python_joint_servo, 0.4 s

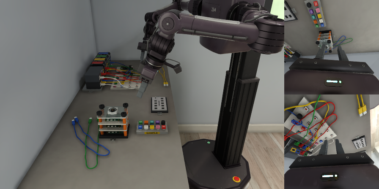R joints 93 91 -107 124 -55 -2 75, 407 -304 150, 28 29 -92, -71 70 0, 25. L joints 91 65 -85 100 -74 -1 97, 555 293 249, 34 -17 -93, 47 88 1, 40. Torso joints 775. Base. Camera 712 1038 640, -18 -86 -47, -97 22 -3
right.servo_j([1.621, 1.594, -1.868, 2.171, -0.964, -0.038, 1.302])
right.gripper.move(0.025)
left.servo_j([1.597, 1.142, -1.481, 1.748, -1.295, -0.022, 1.686])
left.gripper.move(0.040)
torso.move(0.775)
base.move(0.000, 0.000, 0.000)

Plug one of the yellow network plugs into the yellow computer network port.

right.servo_j([1.540, 1.739, -1.943, 2.338, -0.939, -0.009, 0.887])
left.servo_j([1.614, 1.139, -1.495, 1.746, -1.295, -0.015, 1.689])
torso.move(0.773)
